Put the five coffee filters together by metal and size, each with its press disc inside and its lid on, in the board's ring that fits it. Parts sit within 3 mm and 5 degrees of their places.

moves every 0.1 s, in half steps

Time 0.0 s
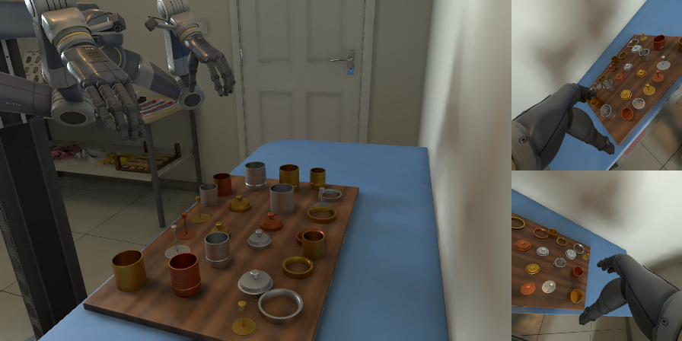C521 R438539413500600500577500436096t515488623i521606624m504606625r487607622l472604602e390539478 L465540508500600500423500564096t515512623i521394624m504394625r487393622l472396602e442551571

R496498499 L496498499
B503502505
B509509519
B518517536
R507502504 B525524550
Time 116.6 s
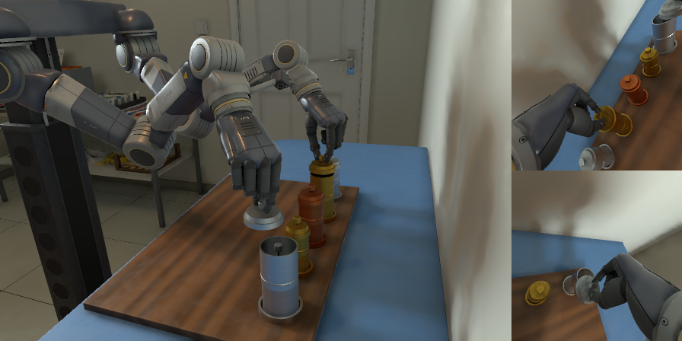C521 R499565386499600500547500412004t515532624i516558626m506544568r490541561l478540555e439558452 L534572455500600500437500578003t515467625i516441626m507456569r490459560l478460555e455557496

R505498491501462498500
R506498489501464498500
R506498489500464500500
R505498491500464500500
R505498491500464500500e506490483
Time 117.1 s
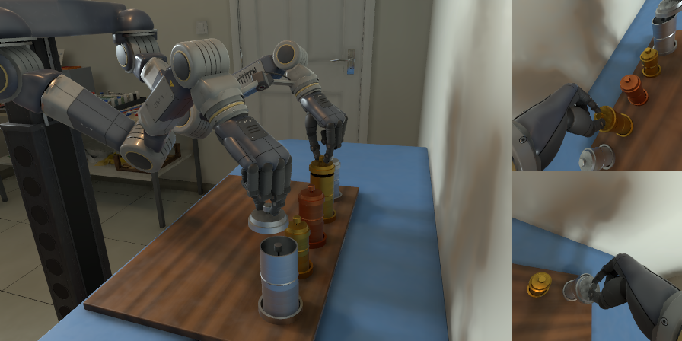C521 R501565383500600500575500433004t515532624i516558626m506544568r490541561l478540555e439558447 L534572455500600500437500578003t515467625i516441626m507456569r490459560l478460555e455557496

R505498491500462500500e506488481
R505498491501462498500
R505500491501464498500
R505502491500464500500
R505504491500464500500
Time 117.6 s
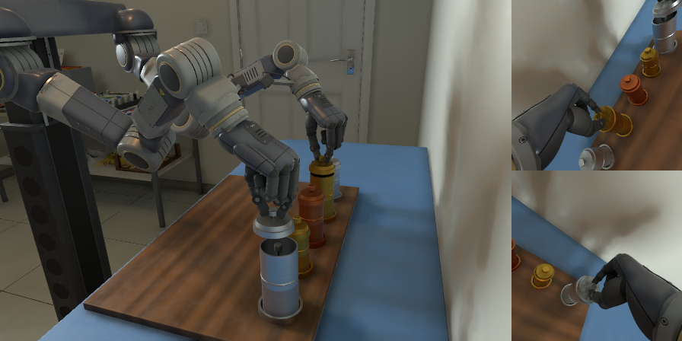C521 R503566380500600500593500464004t515532624i516558626m506544568r490541561l478540555e441555441 L534572455500600500437500578003t515467625i516441626m507456569r490459560l478460555e455557496

R505508491500466500500
R504514493501474498500
R501518496501482498500
R498512499
hold
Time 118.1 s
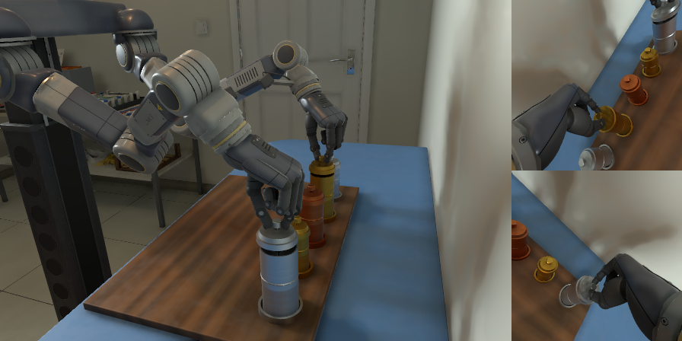C521 R504569378500600500598500481004t515532624i516558626m506544568r490541561l478540555e440554436 L534572455500600500437500578003t515467625i516441626m507456569r490459560l478460555e455557496

R499498504
hold
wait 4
L499496504
hold
hold
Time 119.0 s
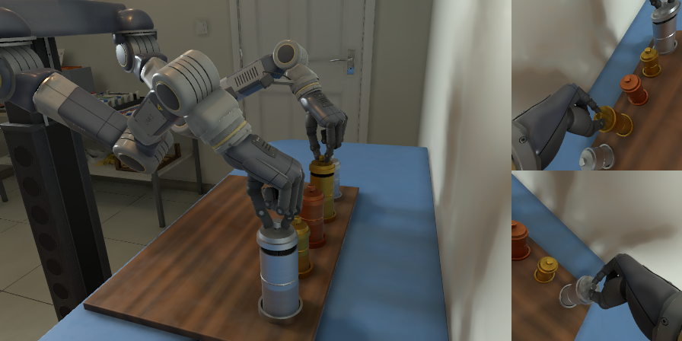C521 R504569378500600500598500481004t515532624i516558626m506544568r490541561l478540555e440555436 L534571456500600500437500578003t515467625i516441626m507456569r490459560l478460555e455557496

hold
R500506500 L497504501
R501512498 L499510502
R499514497 L499514502
R498512499 L499514502
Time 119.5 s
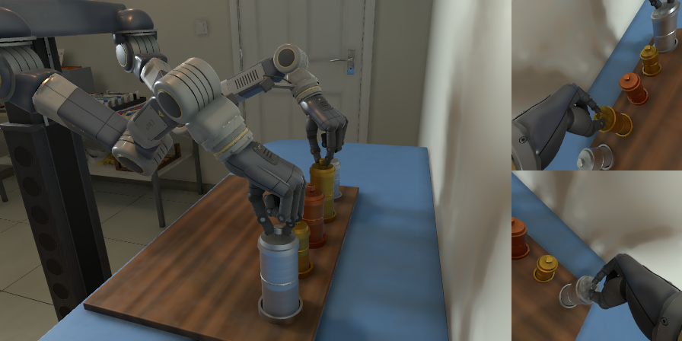C521 R505572378500600500598500481004t515532624i516558626m506544568r490541561l478540555e440555436 L534574456500600500437500578003t515467625i516441626m507456569r490459560l478460555e455558497

R497512501 L497512503
R497510503 L499510504
L499506504
hold
hold
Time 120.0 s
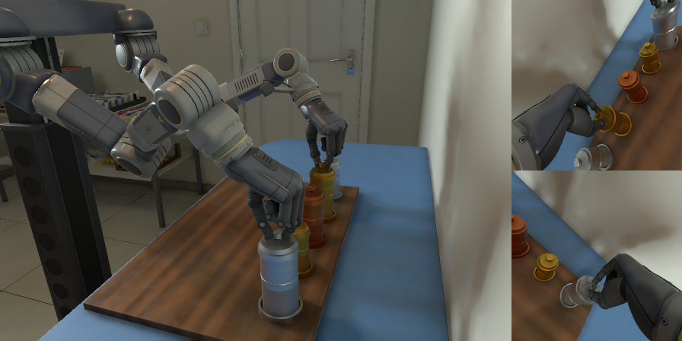C521 R504574378500600500598500481004t515532624i516558626m506544568r490541561l478540555e439557436 L534576456500600500437500578003t515467625i516441626m507456569r490459560l478460555e454559497

R499500502t502506499i500495499l501500499
Rt501504499i500496499l500500499 Lt501496499i501504499m500500499
Rt500501500i500499500l499500500 Lt500499500i500501500m500500499
Rt500499500i501501500l500500501 L497498501t500501500i500499500m500500501
R497498501t500498500i500502500 Lt500502500i500498500m500500501
Rt500497500i500504500 L499498502t500503500i500497500
R497496501t500496500i499505500 L499496502t500504500i499496500
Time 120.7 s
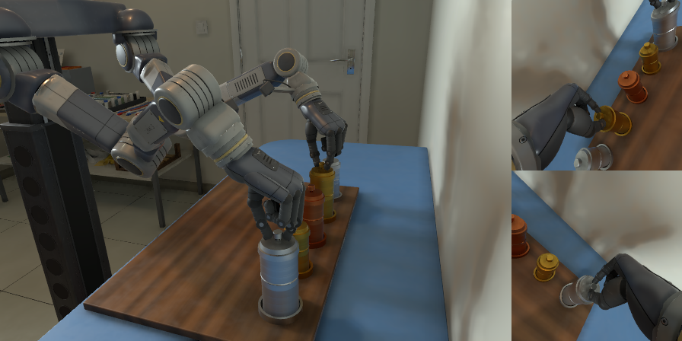C521 R504574378500600500598500481006t515530624i516559626m506544568r490541561l478540555e439557436 L534576456500600500437500578006t515468625i516439626m507456569r490459560l478460555e454559497

R497492501t500489500i499516499m500500502r500500502l500500502 L497492503t500511500i499487499m500500502r500500502l500500502
R489476502t500481500i499522499 L489476507t500518499i499481499
R475464504t500481500i500521500m500501503r500500502 L478462514t500520499i500479499m500500502r500500502
R449464508t500488500i500512500m500500504r500500502l500500502e502500507 L458460530i500487500m500500503r500500502l500500502e485506493
R425470510e496510511 L438466545e474520495
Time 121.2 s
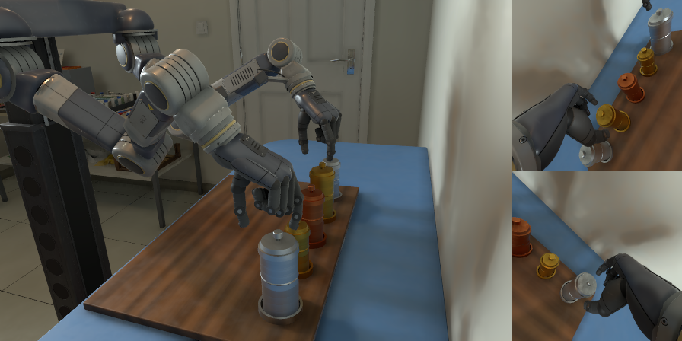C521 R501569378500600500598500481039t515510625i515584626m506544571r490541563l478540557e439556437 L531570458500600500437500578038t515489624i515417625m507456571r490459563l478460557e452559496

R414478511r500500502 L429474554t500502500m500500502r500500502e470528502
R412484510499498502500m500500501l501499501 L429480554l501501501
R421488509r500499501 L437484548r500501501
R437492506r500499501 L449488540r500501501
R463496504 L470492521
